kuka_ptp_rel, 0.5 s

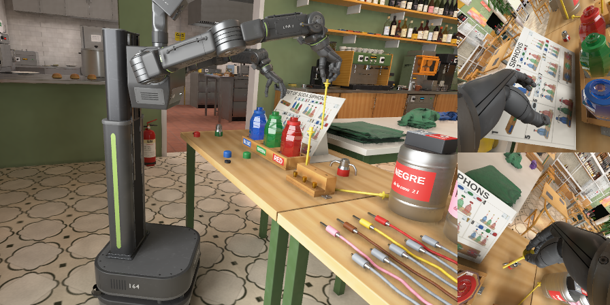R joints 111 17 -99 46 100 -65 11, 706 -117 1090, 0 0 -100, 95 32 -1, 5, tips 13 30 105, 19 48 106, 3 46 104, -8 34 54, -18 33 48. L joints 117 60 -110 109 84 -56 32, 544 222 992, 0 0 -100, -93 36 0, 63, tips 13 -2 105, 20 -77 105, 5 -77 105, -8 -34 55, -18 -33 50. Torso joints 638. Base. Camera 452 -1272 1123, -7 96 -28, 99 9 5

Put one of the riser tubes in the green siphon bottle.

R: PTP_REL {A1 9.23, A2 0.82, A3 -1.31, A4 20.79, A5 -1.49, A6 -2.91, A7 20.65}
R: GRIP(0.0)
L: PTP_REL {A1 0.06, A2 -0.01, A3 0.05, A4 -0.09, A5 0.14, A6 -0.07, A7 -0.11}
SET_torso({t1 -0.9})
